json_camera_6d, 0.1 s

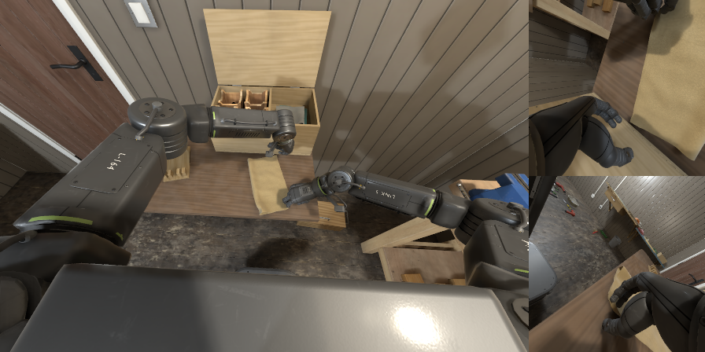R 107 100 641, -12 43 90, -98 6 -17, 26, tips 13 20 105, 20 58 106, 5 58 105, -8 34 55, -18 33 50. L 44 -107 686, -48 -5 88, -84 -27 -47, 40, tips 13 -13 104, 20 -65 105, 6 -66 105, -8 -33 55, -18 -32 50. Base. Head 3 57. Camera 611, 0 -54 -84
{"right": {"position": [0.107, 0.100, 0.641], "rotation": [0.129, 0.902, -0.411, -0.984, 0.065, -0.167], "gripper": 0.026, "thumb": [0.013, 0.020, 0.105], "index": [0.020, 0.058, 0.106], "middle": [0.005, 0.058, 0.105], "ring": [-0.008, 0.034, 0.055], "little": [-0.018, 0.033, 0.050]}, "left": {"position": [0.044, -0.107, 0.686], "rotation": [-0.262, 0.961, -0.094, -0.837, -0.274, -0.474], "gripper": 0.040, "thumb": [0.013, -0.013, 0.104], "index": [0.020, -0.065, 0.105], "middle": [0.006, -0.066, 0.105], "ring": [-0.008, -0.033, 0.055], "little": [-0.018, -0.032, 0.050]}, "base": [0.000, 0.000, 0.000], "head": [0.051, 1.002]}

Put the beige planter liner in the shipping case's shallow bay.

{"right": {"position": [0.107, 0.100, 0.642], "rotation": [0.136, 0.895, -0.426, -0.988, 0.091, -0.125], "gripper": 0.026, "thumb": [0.013, 0.020, 0.105], "index": [0.020, 0.058, 0.106], "middle": [0.005, 0.058, 0.105], "ring": [-0.008, 0.035, 0.055], "little": [-0.017, 0.033, 0.049]}, "left": {"position": [0.044, -0.110, 0.679], "rotation": [-0.262, 0.961, -0.094, -0.836, -0.274, -0.474], "gripper": 0.040, "thumb": [0.013, -0.013, 0.104], "index": [0.020, -0.065, 0.105], "middle": [0.006, -0.066, 0.105], "ring": [-0.008, -0.033, 0.055], "little": [-0.017, -0.032, 0.049]}, "base": [0.000, 0.000, 0.000], "head": [0.051, 1.001]}
